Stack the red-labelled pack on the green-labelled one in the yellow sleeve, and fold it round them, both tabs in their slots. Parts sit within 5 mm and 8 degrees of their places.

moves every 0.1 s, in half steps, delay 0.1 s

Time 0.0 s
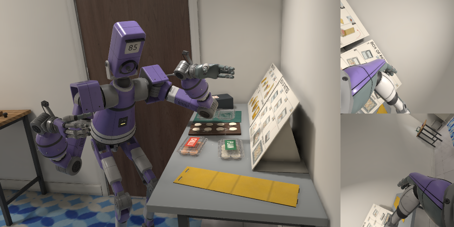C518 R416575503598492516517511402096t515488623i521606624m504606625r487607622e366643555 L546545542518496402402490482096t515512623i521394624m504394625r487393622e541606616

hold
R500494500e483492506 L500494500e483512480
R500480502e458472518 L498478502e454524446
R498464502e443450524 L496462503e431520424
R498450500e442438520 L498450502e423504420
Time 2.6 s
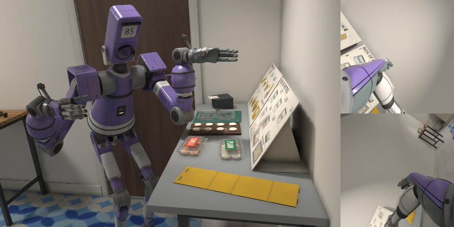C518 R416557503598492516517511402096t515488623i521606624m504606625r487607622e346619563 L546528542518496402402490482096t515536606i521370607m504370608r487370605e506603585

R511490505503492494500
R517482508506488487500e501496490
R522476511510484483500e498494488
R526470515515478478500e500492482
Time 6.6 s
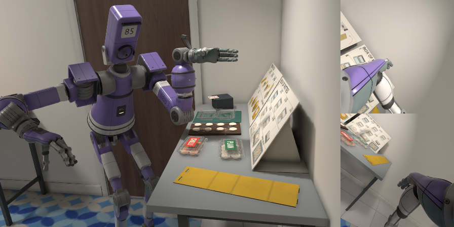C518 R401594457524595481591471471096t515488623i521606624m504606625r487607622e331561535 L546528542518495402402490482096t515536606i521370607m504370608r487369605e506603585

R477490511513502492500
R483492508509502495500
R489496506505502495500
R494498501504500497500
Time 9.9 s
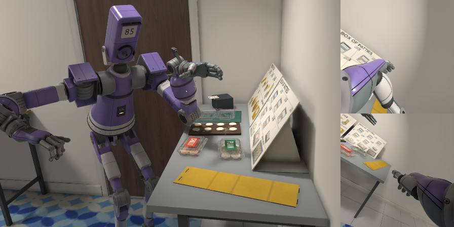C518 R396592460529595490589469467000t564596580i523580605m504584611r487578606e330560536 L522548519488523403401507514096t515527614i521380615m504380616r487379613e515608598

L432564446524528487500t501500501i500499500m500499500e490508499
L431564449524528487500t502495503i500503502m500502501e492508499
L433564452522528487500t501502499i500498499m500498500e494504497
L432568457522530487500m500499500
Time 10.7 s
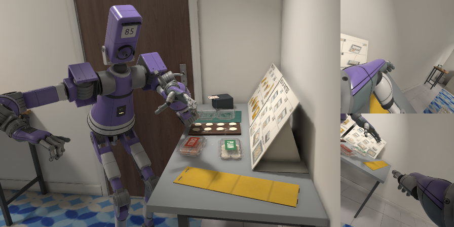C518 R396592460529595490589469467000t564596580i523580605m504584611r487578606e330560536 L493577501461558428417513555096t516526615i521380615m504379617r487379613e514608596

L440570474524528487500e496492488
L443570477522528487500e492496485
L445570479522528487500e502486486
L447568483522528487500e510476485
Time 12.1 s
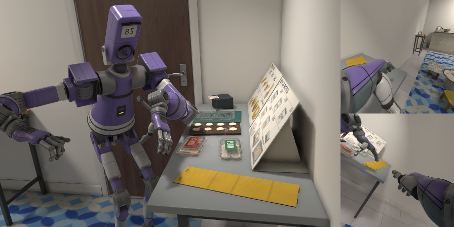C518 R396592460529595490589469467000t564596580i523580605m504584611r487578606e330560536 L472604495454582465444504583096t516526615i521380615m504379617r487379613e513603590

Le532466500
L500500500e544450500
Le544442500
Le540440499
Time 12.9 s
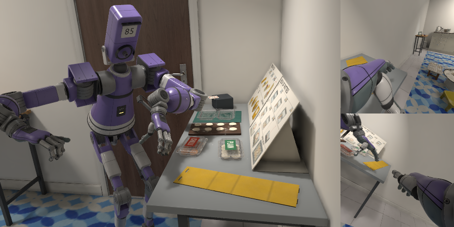C518 R396592460529595490589469467000t564596580i523580605m504584611r487578606e330560536 L472604495454582465444504583096t516526615i521380615m504379617r487379613e525587590

hold
B500499502
B502497508
B505493519
B508489530
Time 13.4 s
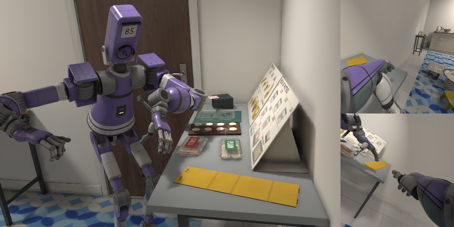C518 R398592459530595490590469468000t564596580i523580605m504584611r487578606e332560533 L474604495455582464443504582096t516526615i521380615m504379617r487379613e525587591

B510485542
B513482551
B516479560
B518476568
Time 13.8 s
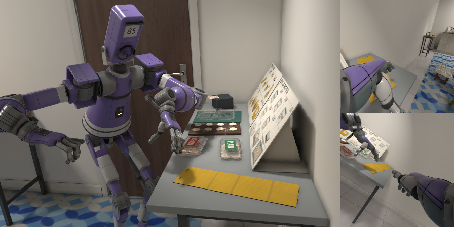C518 R418592450530595494593469480000t564596580i523580605m504584611r487578606e343560513 L488604495460582458433505574096t516526615i521380615m504379617r487379613e526587599

B519475573
B520473578
B521472581
B522471584
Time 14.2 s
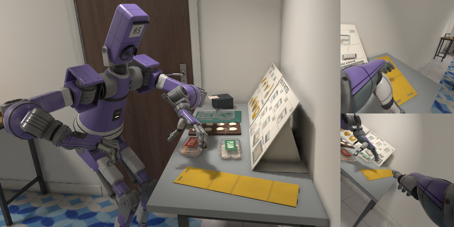C518 R452592441531595501595469500000t564596580i523580605m504584611r487578606e367560486 L511604501470582451418504558096t516526615i521380615m504379617r487379613e526587610

B522472582
B521473579
B520474577
B518476570
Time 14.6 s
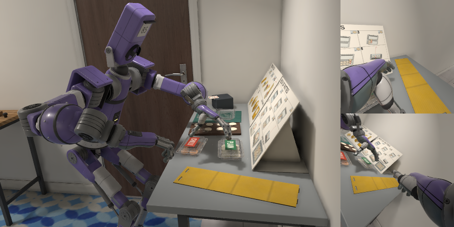C518 R492592440530595508592469523000t564596580i523580605m504584611r487578606e397560464 L535604512482582445407504537096t516526615i521380615m504379617r487379613e524587622

B517478563
B515481555
B512484546
B509487536
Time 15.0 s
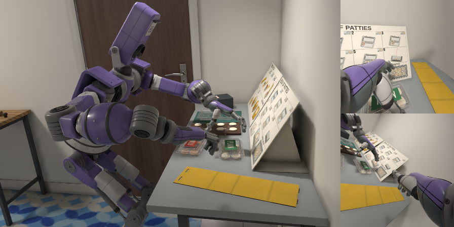C518 R520592445528595513587469538000t564596580i523580605m504584611r487578606e422560453 L550604523492582443402504520096t516526615i521380615m504379617r487379613e521587629

B506491525
B503495513
hold
R498498502
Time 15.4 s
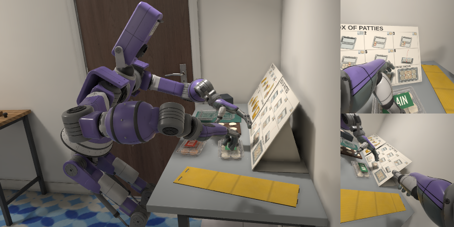C518 R530592448527595515585469544000t564596580i523580605m504584611r487578606e429560451 L555604528495582442401504514096t516526615i521380615m504379617r487379613e520587631

hold
hold
L500504500
L495516507
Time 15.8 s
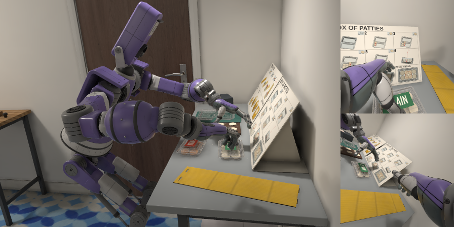C518 R530592448527595515585469544000t564596580i523580605m504584611r487578606e428560451 L555604528495582442401504514096t516526615i521380615m504379617r487379613e520587631

L489532512
L485550506
L485562496
L490564483
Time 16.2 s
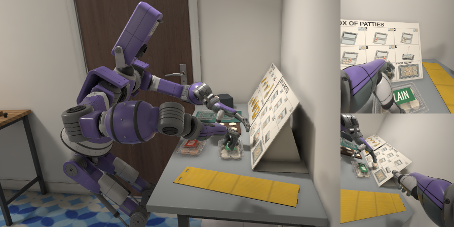C518 R530592448527595515585469544000t564596580i523580605m504584611r487578606e428560451 L553612529495582443401504514096t516526615i521380615m504379617r487379613e517593633

L493562475e489526479
L495550478e492518483
L499542490
L500532498
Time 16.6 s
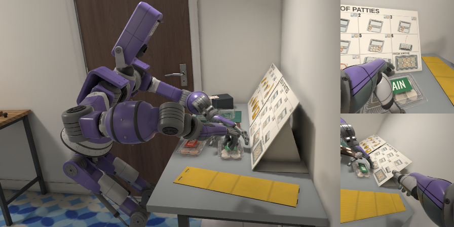C518 R530592448527595515585469544000t564596580i523580605m504584611r487578606e428560451 L552623525495582443401504514096t516526615i521380615m504379617r487379613e515598630

L500526500
L500514500
hold
hold
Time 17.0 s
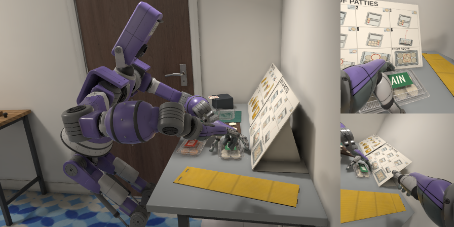C518 R530592448527595515585469544000t564596580i523580605m504584611r487578606e428560451 L552628525495582442401504514096t516526615i521380615m504379617r487379613e513600630

hold
Lt502498502i501502502m500503502
Lt503492505i502506503m500506502
Li503506503m499506502
Lt503491505i502506503m499506502
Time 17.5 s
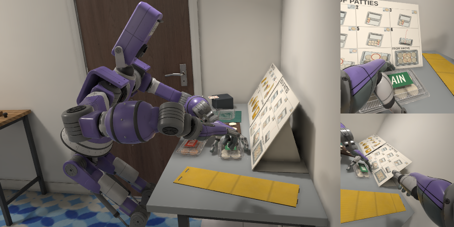C518 R530592448527595515585469544000t564596580i523580605m504584611r487578606e428560451 L552628525495582442401504514096t518521619i523385618m504384619r487379613e513600630

Lt503487506i501506503m499505502
Lt503487505i500506502m500505502
Lt499486504i500506502m500505501
Lt493485503i499506502m500505501
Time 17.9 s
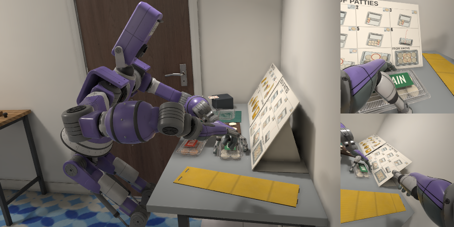C518 R530592448527595515585469544000t564596580i523580605m504584611r487578606e428560451 L552628525495582442401504514096t521509624i524390620m503390621r487379613e513600630

Lt490485503m500505502
Li499507502
Li499508502m500505501
Lt498486502m500506501
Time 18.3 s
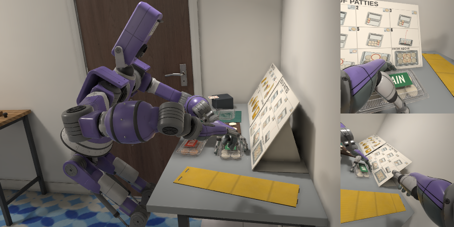C518 R530592448527595515585469544000t564596580i523580605m504584611r487578606e428560451 L551627525495582442401504514096t514507624i524389620m502391622r487379613e514599630

L500500500t500486503
L500480500
L497456496
L483436482500504500500e518470483
L467432464500508500500t501487503i499506502m501504501e520468469
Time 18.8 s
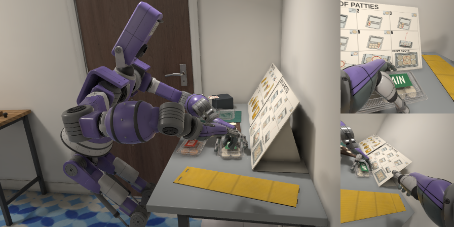C518 R530592448527595515585469544000t564596580i523580605m504584611r487578606e429560451 L551622525495582443401504514096t515506625i524391620m501391622r487379613e515596629

L450452442500512500500i499504501m501505501e512480452
L436482428502514500500i499503501e502494437
L429498419500516500500t499489502i499502500m502507501e495500430
L427502419500516500500t497490502e491502431
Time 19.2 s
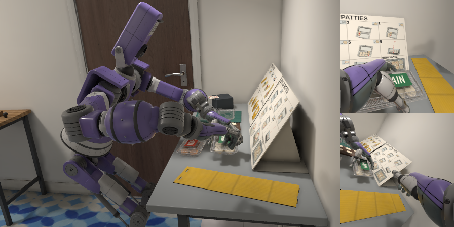C518 R530592448527595515585469544000t564596580i523580605m504584611r487578606e428560451 L540614512490582444403504523096t516505625i524392620m501389622r487378612e517594617

L427502419500516500500t496490502i499501501m501505501e488502429
L426504417500518500500e486496427
L426504417500518500500e495474432
L429504421498516498500e501450435
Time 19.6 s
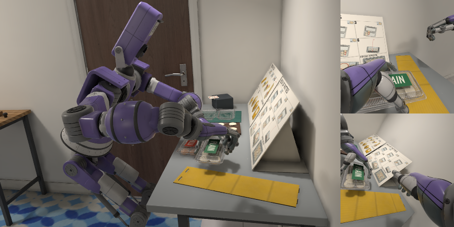C518 R530592448527595515585469544000t564596580i523580605m504584611r487578606e429560451 L524615495483582445406504535096t513505625i523391621m501389621r487378612e514592602

L438516432498514498500e500450441
L450530444500512500500e489474451
L469540466e486500468
L488536487e488516489
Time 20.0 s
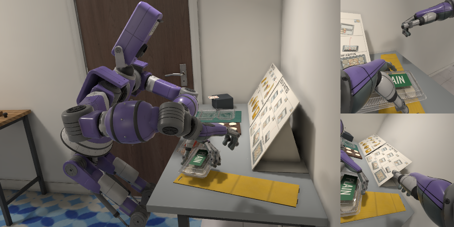C518 R530592448527595515585469544000t564596580i523580605m504584611r487578606e428560451 L512619481478582447410504544096t513505625i523391621m501389621r487378612e513586592

L498524498e494514499
L500510500e498506500
hold
hold
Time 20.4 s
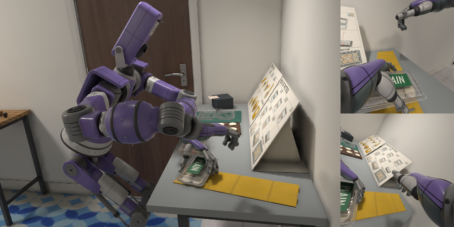C518 R530592448527595515585469544000t564596580i523580605m504584611r487578606e429560451 L511624480478582447410504543096t513505625i523391621m501389621r487378612e512588592

hold
L498506500491500505500
L498512502481498511500
L498516502483498508500
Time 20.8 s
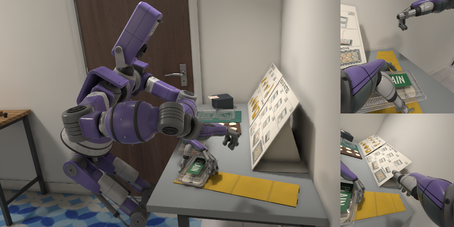C518 R530592448527595515585469544000t564596580i523580605m504584611r487578606e428560451 L511625480476578442410504543096t513505625i523391621m501389621r487378612e512591594

L498514500491498505500
L498510500
hold
Lt503491502
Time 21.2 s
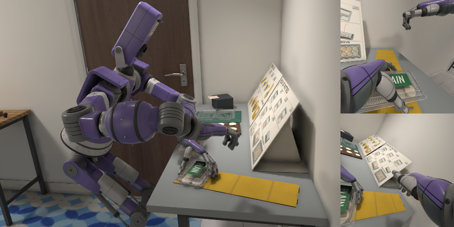C518 R530592448527595515585469544000t564596580i523580605m504584611r487578606e428560451 L511626480475574438409504542096t513505625i524391621m501388621r487378612e511594595

Lt505491502
Lt503494502m501503501
L500504500t499498500i500501500m500501500
Lt496501500i500499500m500499500r500499500
Lt497502499i500499499m500499499r500498499
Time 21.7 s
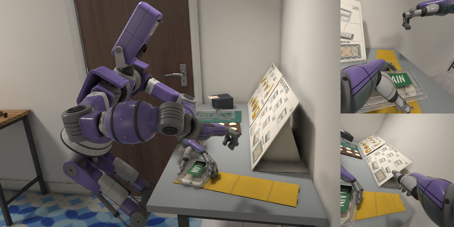C518 R530592448527595515585469544000t564596580i523580605m504584611r487578606e428560451 L511626480475575438409504542096t516504625i524391620m501388621r487378612e511594595

Lt498502499i500497498m500498498r500498498
Lt499502500i500497498m500498498r500497497
Lt499506497i499492495m500494495r500494495
Lt500516493i497483489m502488491r500492493
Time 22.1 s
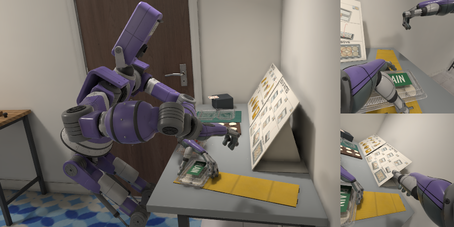C518 R530592448527595515585469544000t564596580i523580605m504584611r487578606e428560451 L511626480475575438409504542096t514507624i525388619m501385619r487375610e511594595

Lt502523488i497480486m503483487r500494494
Lt503524485i498487491m502488491
Lt501515488i499496497m501495496r500500499
Lt499506493r500501501
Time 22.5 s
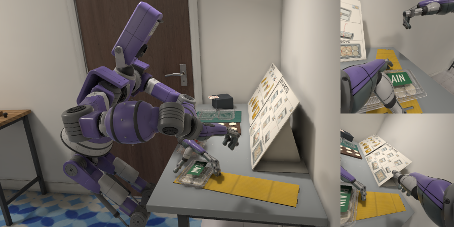C518 R530592448527595515585469544000t564596580i523580605m504584611r487578606e429560451 L511627480475575439409503542096t516533611i522369606m503369607r487368603e511594595

Lt499502497m501501501
hold
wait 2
L500496500
L500476500
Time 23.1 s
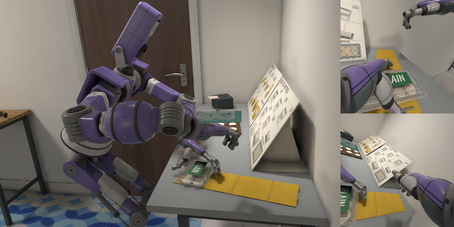C518 R530592448527595515585469544000t564596580i523580605m504584611r487578606e428560451 L511626480475575439409503542096t515536607i521370606m504370608r487369604e511594595

L501454504e514472500
L503442522e524466513
L502440544502498498500
L504460574504496497500
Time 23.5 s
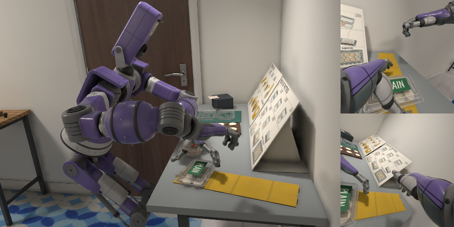C518 R530592448527595515585469544000t564596580i523580605m504584611r487578606e429560451 L511616485476575439409504541096t515536606i521370606m504370608r487369604e515589599

L505478596506496497500e527492579
L505492610506494499500e525494596
L505494612506494499500e517494595
L505494610506494499500e511494595
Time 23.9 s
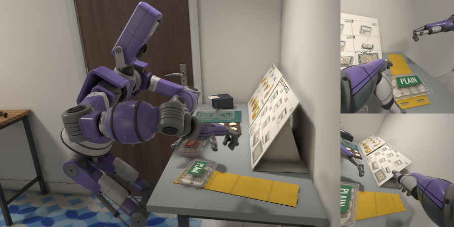C518 R530592448527595515585469544000t564596580i523580605m504584611r487578606e428560451 L512612506480577440407504537096t515536606i521370606m504370608r487369604e519588617

L504492608506496499500e507488598
L505494610506496497500e499488601
L505494612506496497500e492486604
L504494606506496499500e485486601
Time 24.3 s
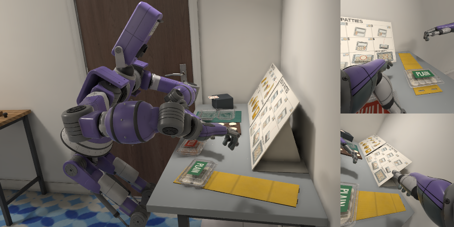C518 R530592448527595515585469543000t564596580i523580605m504584611r487578606e428560451 L513611529483580442406505534096t515536606i521370606m504370608r487369604e519586637

L505494600506494499500e482480595
L504496578506496499500
L503498550504498499500
L501500526
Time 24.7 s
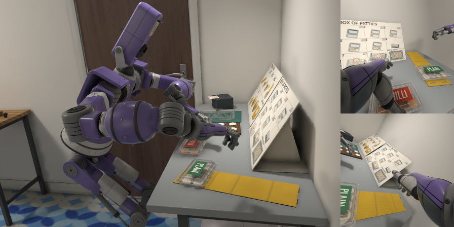C518 R530592448527595515585469544000t564596580i523580605m504584611r487578606e428560451 L514610546486582444405505531096t515536606i521370606m504370608r487369604e516583653

L499500510
L500500502
hold
hold
L497518492t500495505i500505505m500505505r500505505
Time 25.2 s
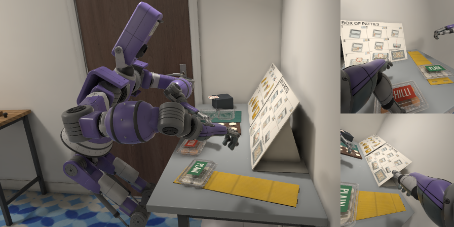C518 R530592448527595515585469544000t564596580i523580605m504584611r487578606e429560451 L514610547486582444405505531096t515536606i521370606m504370608r487369604e515582655

L494538483
L492556473i500505504m500505504r500505504
L492560473t500497503i500507505m500506504r500506504e493538475
L493556481m500505504r500505504e492530483
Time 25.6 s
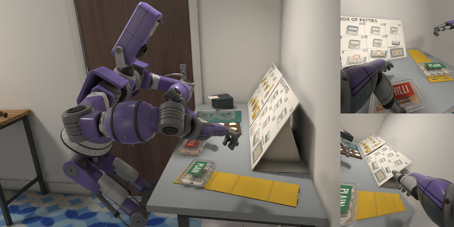C518 R530592448527595515585469544000t564596580i523580605m504584611r487578606e428560451 L513618543485582445405504531096t515532611i521375611m504375613r487374609e514589650

L497544490t500497502
L497536496t500497501
L500528500t500498501i500499500
L500516500t500499500i500502501m500502500
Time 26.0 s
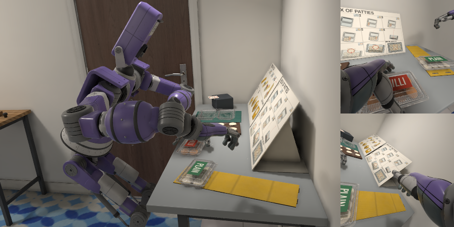C518 R530592448527595515585469544000t564596580i523580605m504584611r487578606e428560451 L512627541486582444405504531096t515528613i521380615m504379616r487379613e512594650

Lt500501499i500501500m499500500
L500500500t500501499i500502501m500501500
Lt500499501i500499500m500499500
Lt502500501i501502502m500502502
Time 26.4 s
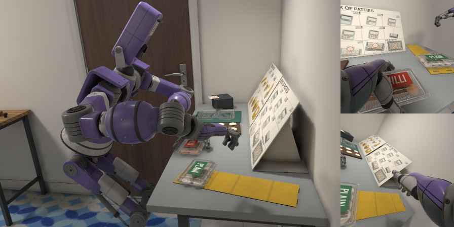C518 R530592448527595515585469544000t564596580i523580605m504584611r487578606e429560451 L512628541486582444405504531096t515529613i521381616m504380616r487379613e512594650

Lt503496504i501506503m500505502
Lt503491506i502506503m499506502
Lt503492505i502506503m499506502
Lt504485506i501506502m499505501
